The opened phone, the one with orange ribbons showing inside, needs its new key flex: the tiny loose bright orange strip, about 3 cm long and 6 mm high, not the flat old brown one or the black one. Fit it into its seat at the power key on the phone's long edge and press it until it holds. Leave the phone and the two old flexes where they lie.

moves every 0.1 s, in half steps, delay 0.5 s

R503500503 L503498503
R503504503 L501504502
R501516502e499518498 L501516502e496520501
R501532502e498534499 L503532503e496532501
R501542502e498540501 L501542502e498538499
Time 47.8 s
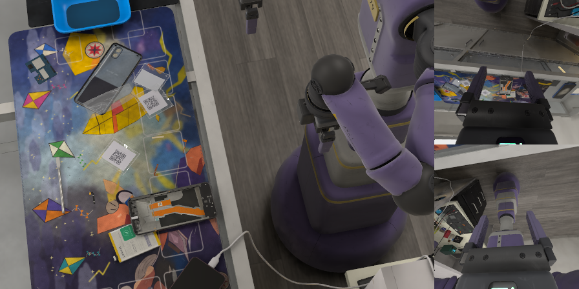C566 R510786443500600500481500598068e517762494 L540788385500600500519500402068e576765350

R501540502e498538501 L501538502e496536499
R503536503e496538499 L503536503e494540500
R503538503e496542499 L503538503e492544500
R503542503e496546499 L503542503e494546500
R503540503e496544499 L501540502e494544500
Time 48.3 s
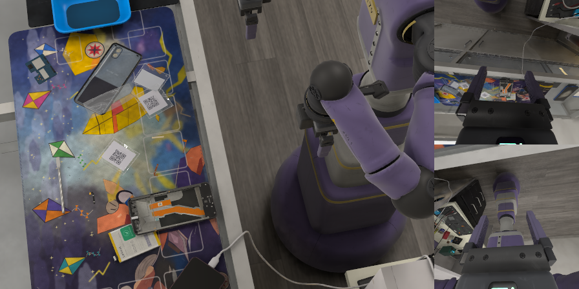C566 R510791443500600500481500598068e517766494 L540794385500600500519500402068e576769350

R503530503e497534497 L501530502e492538500
R503514503e497522497 L503514503e489524503
hold
hold
hold
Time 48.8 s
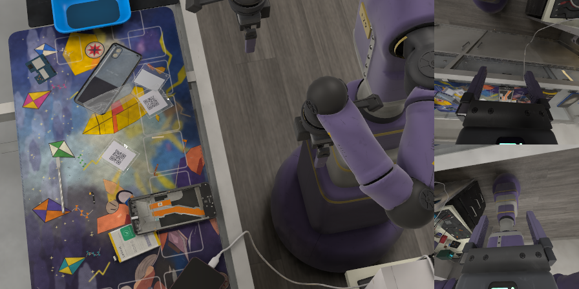C566 R510803443500600500481500598068e516777494 L540805385500600500519500402068e576780349

hold
L488504507500492500460
L468508510500484500460e470496510
L441514517500474500460e456490515
L419516523499464502500e442486523
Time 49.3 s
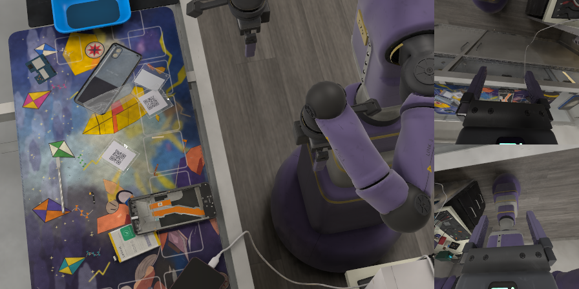C566 R510806443500600500481500598068e515782494 L540808385500600500519500402068e575786349

L402516524499458502460e433476533
L393516524499456502500e428474542
L391516525499456504500e423486553
L391516525499454504500e422494563
L392520528499452504500
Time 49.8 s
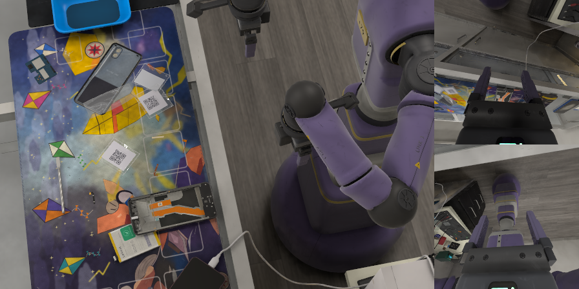C566 R510806443500600500481500598068e515782494 L530811387501600500534500406047e569785351

R503498503 L396526529499448504500
L408538524499444504500
L424548520499442504500
L457546513499454504500
L486536506497470503500
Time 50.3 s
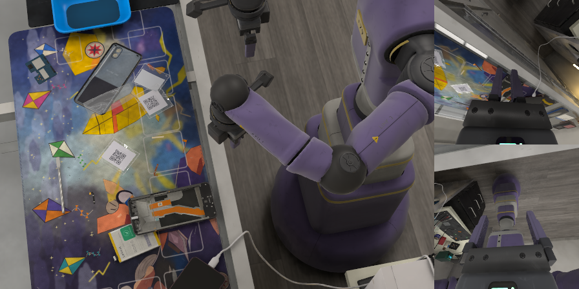C566 R510806443500600500481500598068e515782494 L499816393502600500571499429014e549780364

L500518500499484504500
hold
L506500502
hold
hold
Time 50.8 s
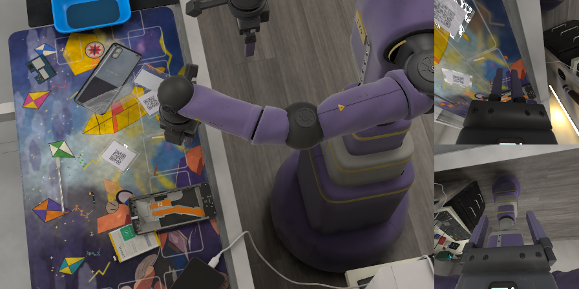C566 R510806444500600500481500598068e515782494 L479827398501600500595499469014e535783385

hold
hold
hold
hold
L510498501
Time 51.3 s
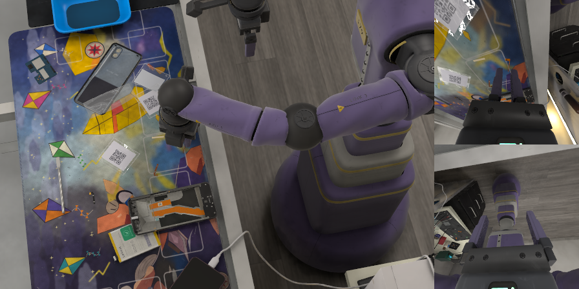C566 R510806444500600500481500598068e515782494 L479829398500600500596500473014e534785386

L512498501
L510498501
hold
hold
L508502500
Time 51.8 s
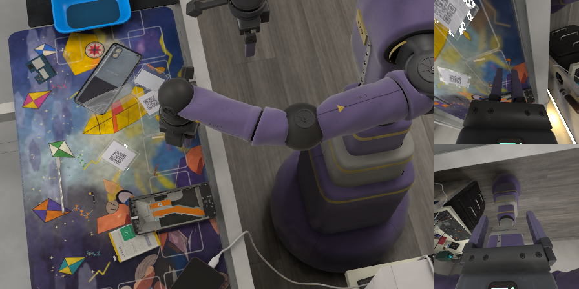C566 R510806444500600500481500598068e515782494 L479829398500600500596500473014e534785386

L509508498500498500500
L509514498
L509520498500498500500
L506520500500498500500
L506516502500498500500
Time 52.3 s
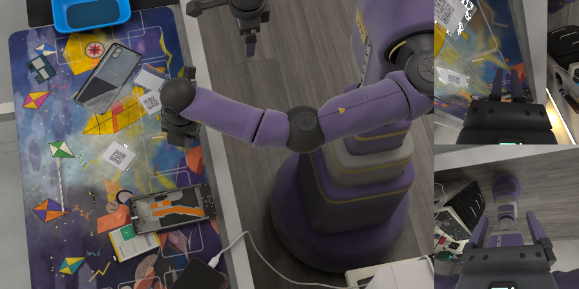C566 R510806444500600500481500598068e515782494 L480829398500600500596500473014e535785384

L506510502
L506506500
hold
hold
hold
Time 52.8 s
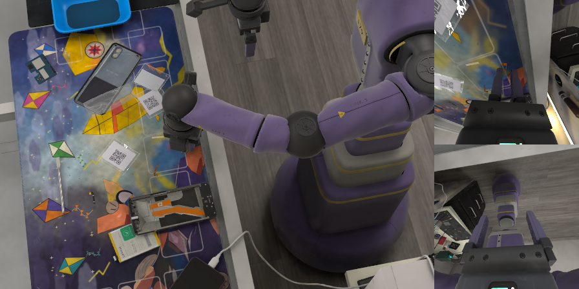C566 R510806443500600500481500598068e515782494 L480834398500600500597500475014e535787383

hold
hold
L506504500500500500497
hold
hold
